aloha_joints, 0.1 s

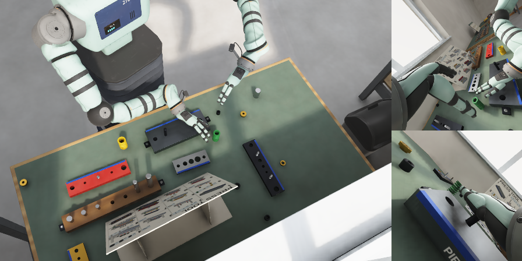R joints 54 17 -86 87 16 -96 132, 491 14 -4, 46 -1 -89, 89 -2 46, 23, tips 47 87 62, 23 120 81, 4 126 89. L joints 60 58 -53 90 135 -57 -28, 514 123 208, -1 -37 -93, -33 88 -35, 81, tips 13 10 103, 18 -89 104, 3 -90 105. Torso joints 325. Base. Camera 896 -439 1229, -30 33 -89, 68 73 4
[1.045, 1.014, -0.918, 1.569, 2.359, -0.987, -0.488, 1.00, 0.013, 0.010, 0.103, 0.018, -0.089, 0.104, 0.003, -0.090, 0.105, 0.942, 0.301, -1.493, 1.511, 0.271, -1.681, 2.304, 0.29, 0.047, 0.087, 0.062, 0.023, 0.120, 0.081, 0.004, 0.126, 0.089, 0.325, 0.000, 0.000, 0.000]

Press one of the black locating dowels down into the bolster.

[1.048, 1.009, -0.918, 1.556, 2.365, -0.994, -0.491, 1.00, 0.013, 0.010, 0.103, 0.018, -0.089, 0.104, 0.003, -0.090, 0.105, 0.933, 0.284, -1.514, 1.465, 0.237, -1.655, 2.325, 0.29, 0.048, 0.087, 0.062, 0.023, 0.120, 0.081, 0.004, 0.129, 0.086, 0.324, 0.000, 0.000, 0.000]
